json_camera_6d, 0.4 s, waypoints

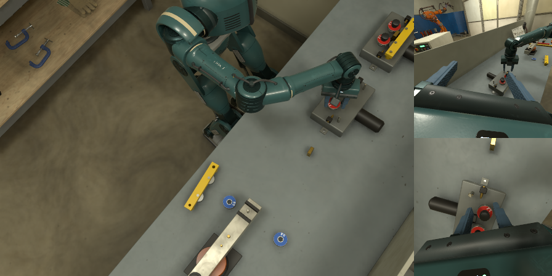R 430 -115 1421, 9 47 88, -98 -12 16, 45. L 546 -528 1288, 10 97 -22, -90 18 40, 110. Base. Camera 1438, -11 -36 -93
{"right": {"position": [0.430, -0.115, 1.421], "rotation": [-0.180, 0.874, -0.452, -0.980, -0.118, 0.163], "gripper": 0.045}, "left": {"position": [0.546, -0.528, 1.288], "rotation": [-0.432, -0.158, -0.888, -0.897, 0.183, 0.403], "gripper": 0.110}, "base": [0.000, 0.000, 0.000]}

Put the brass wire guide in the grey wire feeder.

{"right": {"position": [0.379, -0.030, 1.407], "rotation": [0.460, 0.670, -0.583, -0.859, 0.503, -0.098], "gripper": 0.045}, "left": {"position": [0.546, -0.528, 1.288], "rotation": [-0.432, -0.158, -0.888, -0.897, 0.183, 0.403], "gripper": 0.110}, "base": [0.000, 0.000, 0.000]}
